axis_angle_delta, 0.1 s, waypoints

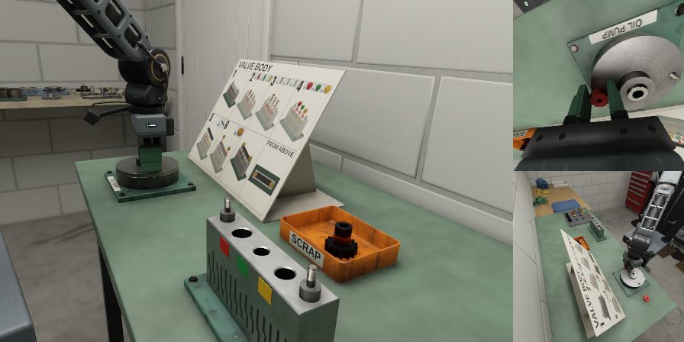R 443 173 66, 0 0 -100, 29 96 0, 28. Camera 154 -492 297, 62 72 -33, 77 -64 4

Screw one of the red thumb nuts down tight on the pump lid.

position: 0.1 0.0 0.0; rotation: 0.00 0.01 -1.00 7.4; gripper: 3.4
